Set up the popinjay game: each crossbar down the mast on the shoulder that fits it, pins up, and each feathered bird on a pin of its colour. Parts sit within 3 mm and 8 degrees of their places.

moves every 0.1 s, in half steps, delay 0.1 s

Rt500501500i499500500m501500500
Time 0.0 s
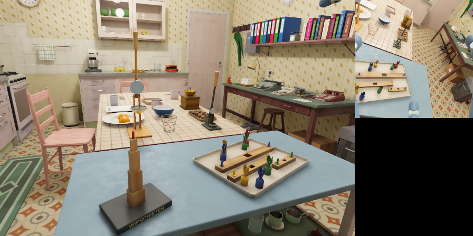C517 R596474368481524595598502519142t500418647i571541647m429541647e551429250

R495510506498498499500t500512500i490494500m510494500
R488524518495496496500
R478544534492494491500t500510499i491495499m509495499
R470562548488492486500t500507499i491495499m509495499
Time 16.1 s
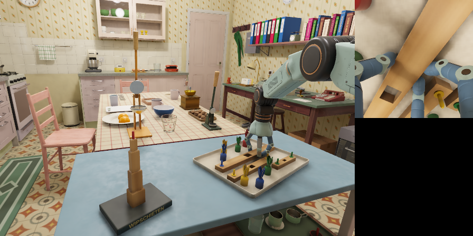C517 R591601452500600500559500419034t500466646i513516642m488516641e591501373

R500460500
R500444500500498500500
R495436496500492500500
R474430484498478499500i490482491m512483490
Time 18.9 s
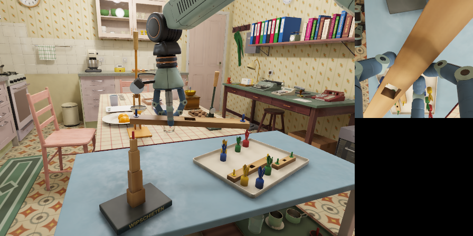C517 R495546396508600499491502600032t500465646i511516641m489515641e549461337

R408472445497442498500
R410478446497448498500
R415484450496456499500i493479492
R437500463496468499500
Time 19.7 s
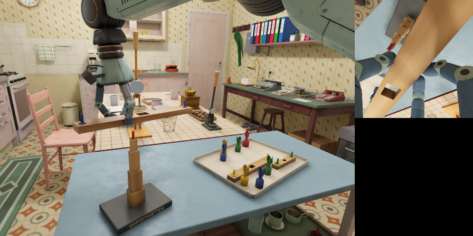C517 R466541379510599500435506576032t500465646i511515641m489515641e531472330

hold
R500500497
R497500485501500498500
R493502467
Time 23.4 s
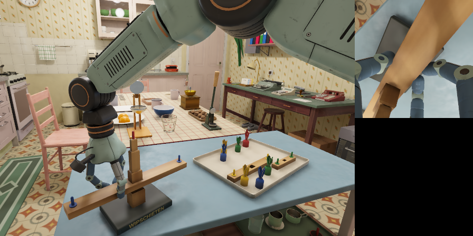C517 R462584364511599502435505575032t500463646i512513641m489513641e524481328

Rt500499500i501501500m499501500
R500496500t500497500i503502500m497501500
Rt500496500i504502501m495502501
Rt500489500i520508504m478509504
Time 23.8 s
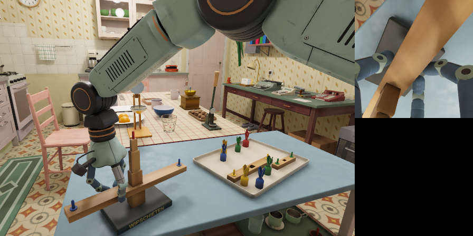C517 R462586364510599502435505576036t500461646i513515641m488515641e524482328

R500498500t500491500i520506504m476508504
Rt500498500i517504503m482505503
Rt500504500
Ri505501501m497500501
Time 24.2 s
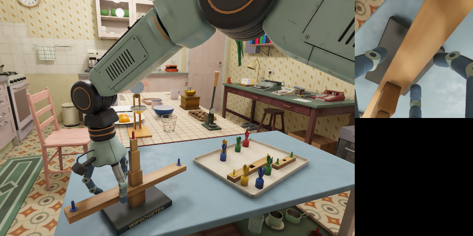C517 R462586364510599502435505575069t500452646i532521645m466522645e524481328

hold
Rt500501500
Rm499499500
hold
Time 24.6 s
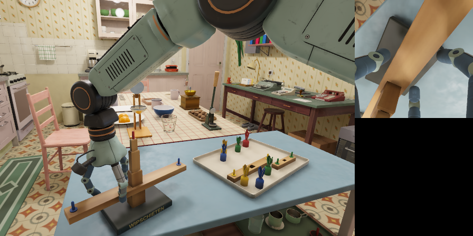C517 R462586364510599502435505575071t500456646i537522646m463522646e524481328

hold
R498484503t500502500i498498500m502499500
R495464506t500504500i496497500m504498500
R498446509502500504500t500512497i485491496m516491496
R503436510504500508500t500505499i494497499m506497499
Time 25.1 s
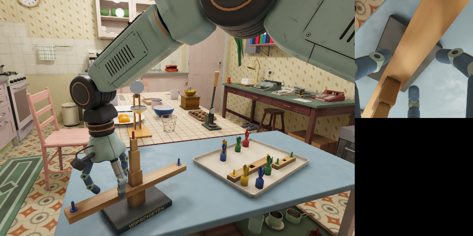C517 R462582365510599502435505575067t500458647i535521646m464521646e524480328

R513422510507500513500t500498501i503502501m497502501
R520412511511502519500
R525406510514502521500
R528404512514502521500
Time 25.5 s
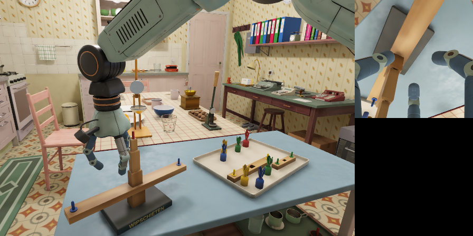C517 R464566368500600507435494576060t500461647i532519646m467519646e533466325

R538406517514502521500
R549412521514502521500
R566430527514500518500
R581452533511502512500
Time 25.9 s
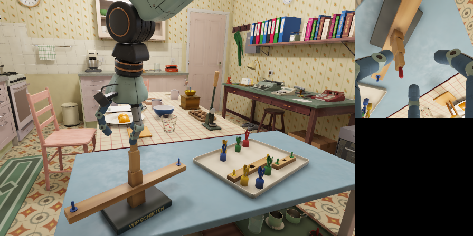C517 R471545371484597518438475575064t500460647i534520647m466520647e550448320

R593476538508502506500
R596496540506502502500
R597510541501504496500
R595520542497504490500
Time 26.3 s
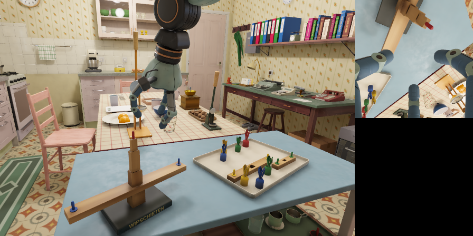C517 R490539379477594525441466574064t500460647i534520647m466520647e565439316

R593526543493504487500
R590528544488504486500
R588532547484504485500
R587534548481502482500
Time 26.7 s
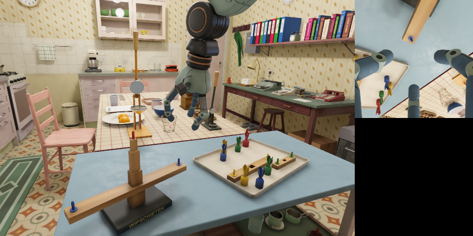C517 R511544389486597521441475577064t500460647i534520647m466520647e570439319

R583540550480502484500
R580544553481502485500
R577550551483502489500
R574556548488502493500
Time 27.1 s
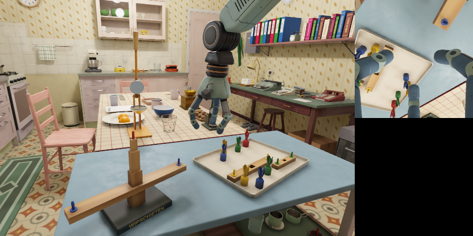C517 R530553399497600506440493580064t500460647i534520647m466520647e570446331

R571564546494502495500
R567570541
R567574535
R565578531
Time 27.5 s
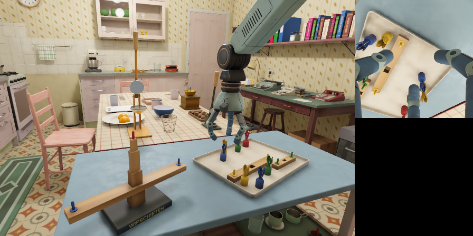C517 R545566409500600499441501581064t500460647i534520647m466520647e572454343

R559578529
R551572525
R540556517
R527540511
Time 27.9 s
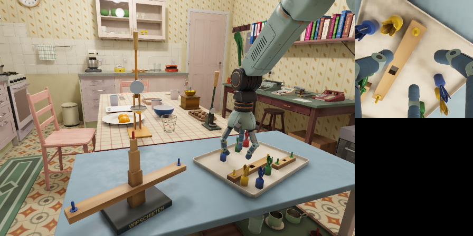C517 R558583415500600499441501581064t500460647i534520647m466520647e575463352

R513520506
hold
hold
hold
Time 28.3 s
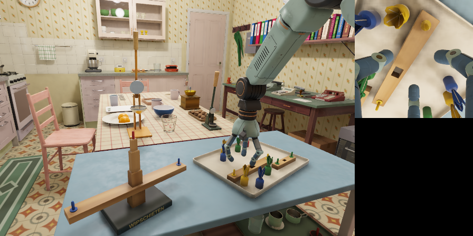C517 R562588417500600500441500581064t500460647i534520647m466520647e576466355

R500514500500498500500
R500530503
R500544503
R500548500502500501500t500506500i495497500m505497500
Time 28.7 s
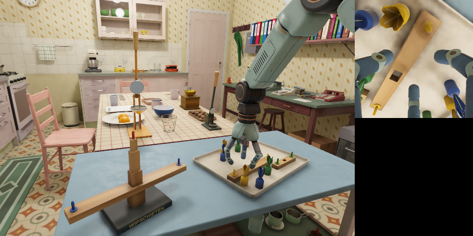C517 R562592417500600500440500580064t500460647i534520647m466520647e576468356

R500544500t500512500i490494500m510494500
R500534500t500512500i490494500m510494500
R500518500t500513500i490494500m510494500
Rt500504498i495497498m505497498
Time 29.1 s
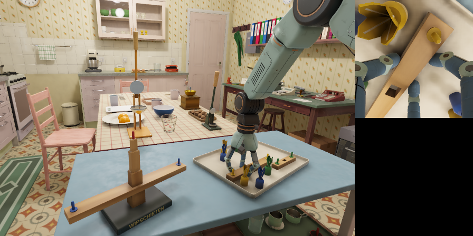C517 R562601417500600500440500580043t500470647i525516647m474515647e575473360

R501502498t500514494i484489492m516490492
R501504498t500523488i473482483m526483484
Rt500526487i473481482m526482483
R501500498t500529486i480480486m520481487
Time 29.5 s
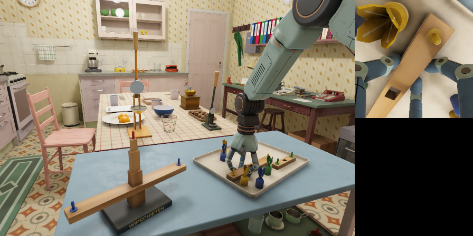C517 R563601417500600500440500580028t500472646i513514642m487514642e575474360

Rt500528487i489480491m512481490
Ri494480493m507480492
Ri495479492m506479491
hold
Rt500529486i497478493m505478492
hold
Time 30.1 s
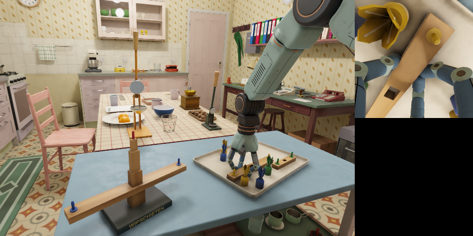C517 R563601417500600500440500580023t500472646i507513641m492513641e575474360

R500498500t500530485i499478493m503478492
R500484500
R500466500i499477493m501477493
R497448500i500477494
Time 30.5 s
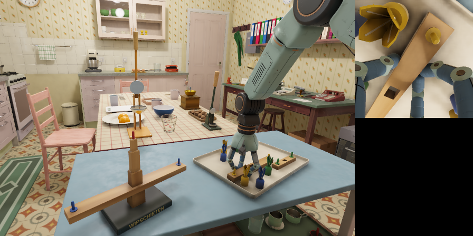C517 R563600417500600500440500580023t500471646i508513641m492512642e575473359

R490436500i501477494m500477493
R464432497498500499500t500531484i502477494m499477493
R434434496498498499500
R414440498498498499500
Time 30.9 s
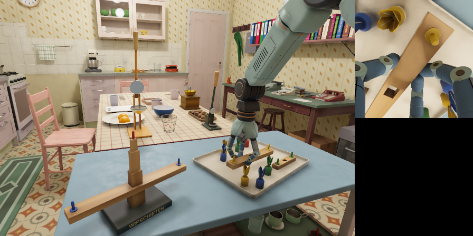C517 R559587416500600500440500580023t500470646i508512642m491511642e575466354

R407446498i503478494
R404452495498498499500
R404456495
R401456493498498499500
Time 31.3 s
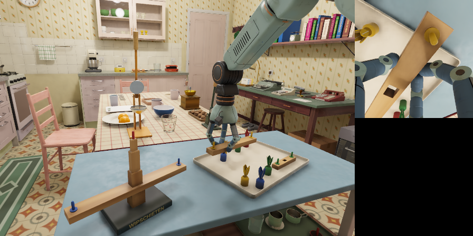C517 R540575416501600499439501579023t500469646i508511642m491511642e567463350

R403456490498498499500
R406456484498498499500
R408456478498498499500
R407454472498498499500
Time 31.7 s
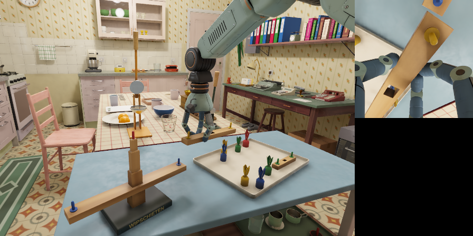C517 R519565413502600498438503579023t500469646i508511642m491511642e558465347

R409452466498498499500t500533483i503478495
R414452457498498499500
R420454452500498497500
R423452446501496498500
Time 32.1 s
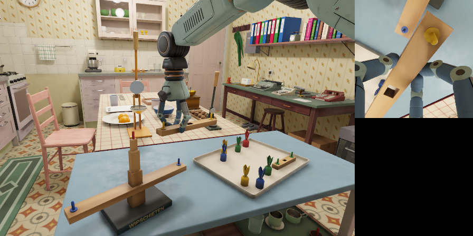C517 R499555406504600497437505578023t500470646i509511642m491511642e549467343

R425452440
R429452436498498499500
R433456434i503478495m499478494
R433464434500498497500
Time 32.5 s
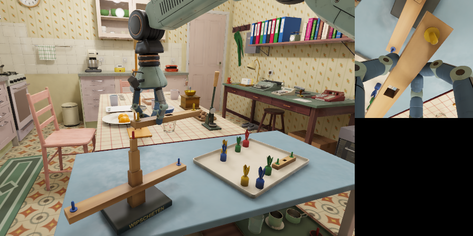C517 R483545393505600498436505576023t500470646i509511642m491511642e542467337

R439474439
R455494454
R471510472
R486512489
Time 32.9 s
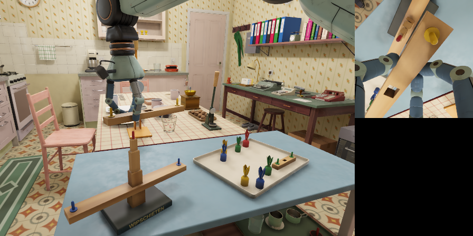C517 R470539380507600498435506576023t500470646i509511642m491511642e536468331

R495504496
hold
hold
R496502486502500501500
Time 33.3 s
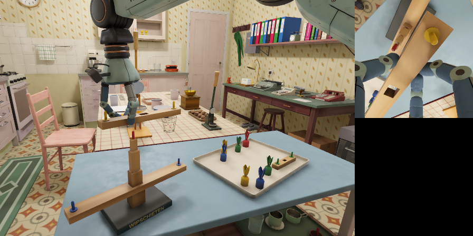C517 R468541379507600498435506576023t500470646i509511642m491511642e535468331

R490504471
R487502459504498501500
R484504452
R484512452503500502500
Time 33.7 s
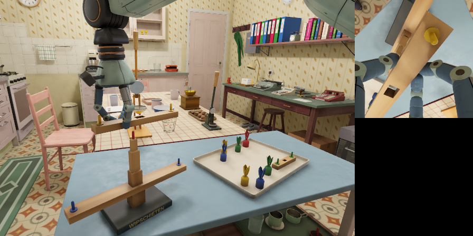C517 R466542372506600500434504575023t500470646i509511642m491511642e535465327

R485522458503500502500
R491542475
R496560492
R500556500
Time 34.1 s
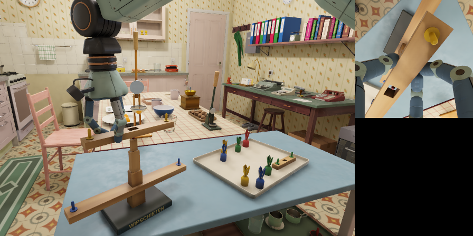C517 R463549365505600502434502575023t500470646i509511642m491511642e534463324

R502538501
R500520500
R500506500
hold
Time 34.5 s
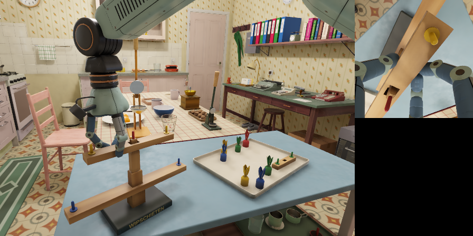C517 R463556365505600501434502575023t500470646i509511642m491511642e533466325

hold
R498502499
R498504499
R498506499
R500508500
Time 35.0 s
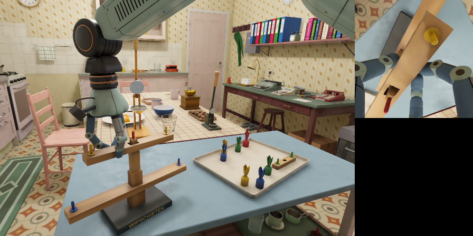C517 R463557365504600501434502575023t500470646i509511642m491511642e533466325

R500510500501500498500
R500510500
hold
hold
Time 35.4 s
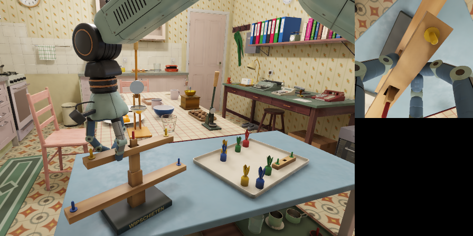C517 R463559365505600502434502575023t500470646i509511642m491511642e532467325

hold
R500512500
R500524500499500502500
R500530500
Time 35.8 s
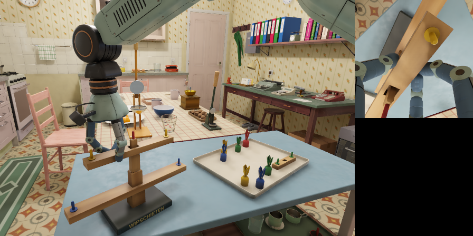C517 R463560365505600502434502575023t500470646i509511642m491511642e532467325

R500532500499500502500
R500532500
R500532500499500502500
R500528500
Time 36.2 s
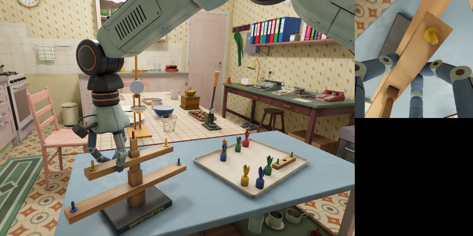C517 R463567365504600501434502575023t500470646i509511642m491511642e531469326

R500524500500500503500t500526488i501485496m501485495
Rt500509497i500496499m501496499
Rt500499500i501500500m499500500
Rt500497500i503501500m497501500
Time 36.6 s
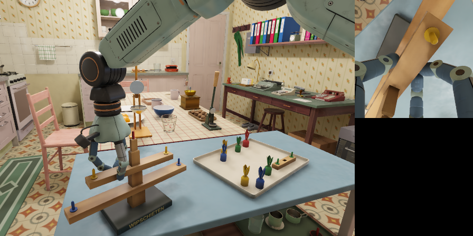C517 R463572365502600501434501575024t500469646i509511642m491511642e530471327

R500496500t500496500i505502501m495502501
Rt500489500i521508503m480508503
Ri522507504m479507504
Rt500497500i516505503
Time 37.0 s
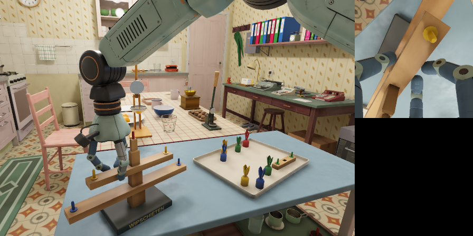C517 R463571365502600501434501575038t500462647i516515643m484514644e530470327

Rt500504500m493502501
Ri503500501
Rm499500500
hold
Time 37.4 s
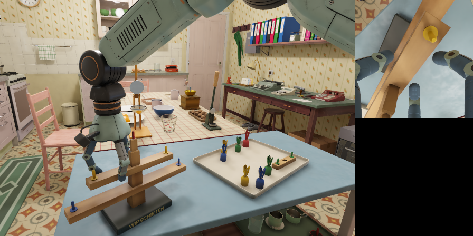C517 R463571365502600501434501575060t500461647i532519646m468519646e530470327

Rm499500500
hold
Rt500503500i498499500m501499500
R500486503t500505499i494497499m505497499
R499468507t500502500i499499500m501499500
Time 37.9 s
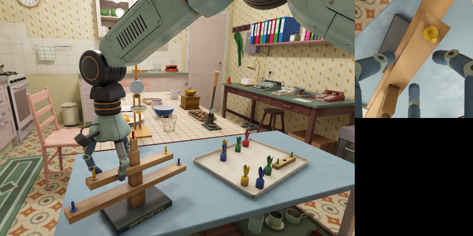C517 R463571365502600501434501575058t500463647i532518647m468519646e530470327

R506448512502500504500
R516434515504500508500
R532422518509502515500
R542416521514502518500
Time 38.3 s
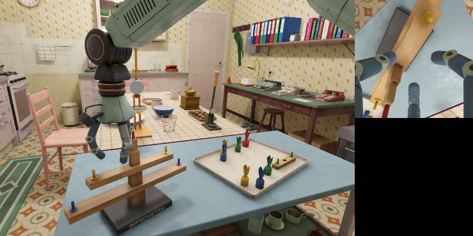C517 R465559368498600503435496576055t500465647i531518647m469518646e535465326

R555422524515502520500
R567432528515502520500
R578460531516502518500
R585488534516504515500
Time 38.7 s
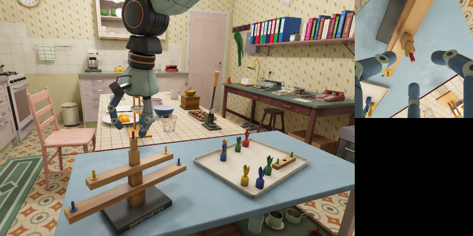C517 R478543374483597514438478575055t500465647i531518647m469518646e552448321

R592514535515504510500
R595532537515504507500
R596538540510504503500
R597536541505504497500
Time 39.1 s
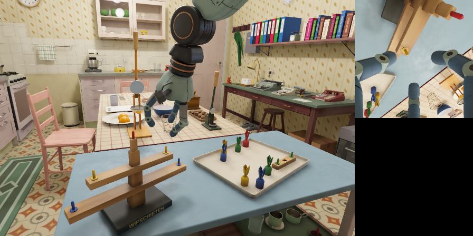C517 R498547382476594526442465573056t500465647i531518647m469518646e566440318

R596534543499506492500
R596532543494506488500
R596530546490504484500
R595526547484504482500
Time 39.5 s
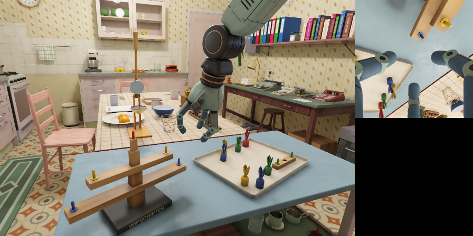C517 R519554391482595525443470576056t500465647i531518647m469518646e571440321

R594526549479504481500
R597526551478504483500
R595528550478504485500
R597530549479504488500
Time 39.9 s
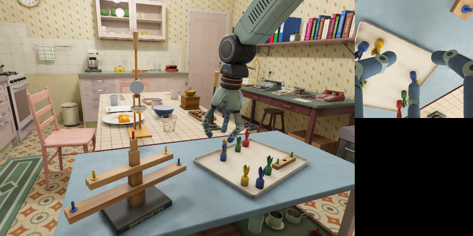C517 R540560402495599510442489581056t500465647i531518647m469518646e573445331

R594532549485502490500
R594534549491500495500
R595536547497500498500
R594538546
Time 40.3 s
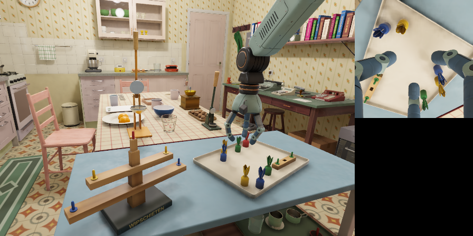C517 R561567412499600499443501582056t500465647i531518647m469518646e577452343

R594542546
R591544546
R591546546
R589546545
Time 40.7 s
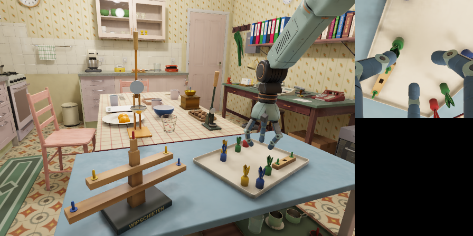C517 R581576422500600499443501582056t500465647i531518647m469518646e585460352

R586546543
R582544542
R565536534
R547528524
